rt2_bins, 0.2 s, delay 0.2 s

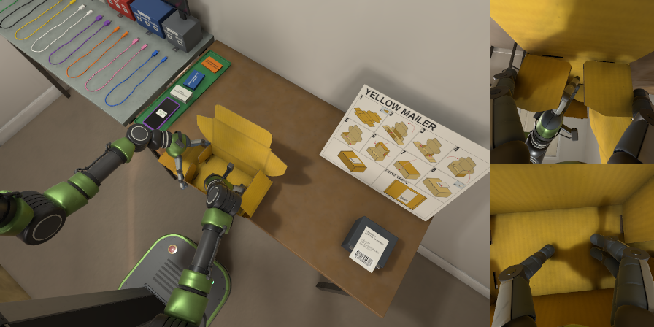R 495 -37 822, 45 -3 -89, 7 -100 7, 54, tips 0 -36 145, 12 35 146, -12 35 146. L 479 86 843, 2 -78 -62, 100 4 -3, 126, tips 0 96 132, 12 -85 141, -12 -100 131. Base. Camera 291 -267 1757, 29 24 -93, 59 -80 -2

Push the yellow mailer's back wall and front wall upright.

0 128 128 128 128 128 128 115 128 128 128 128 128 128 128 128 128 128 127 128 128 128 128 0 128 128 128 128 128 128 128 127 127 128 128 128
